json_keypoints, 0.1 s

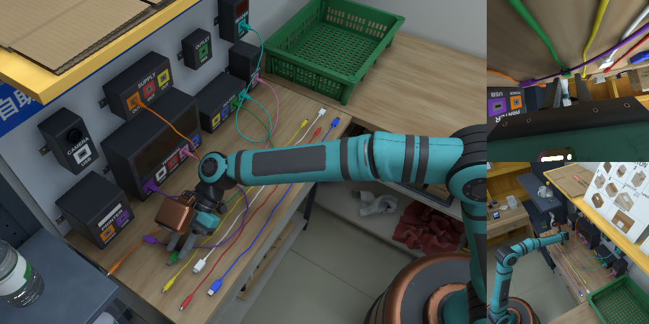R 877 292 27, 16 79 -59, -98 19 0, 27. Camera 551 615 906, 26 -57 -78, -91 -42 0
{"arm": {"points": [858.0, 196.3, 97.1, 900.1, 287.0, 26.8, 854.2, 296.1, 26.7]}}

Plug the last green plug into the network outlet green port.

{"arm": {"points": [857.8, 196.5, 91.0, 900.0, 287.1, 20.5, 854.1, 296.3, 20.4]}}
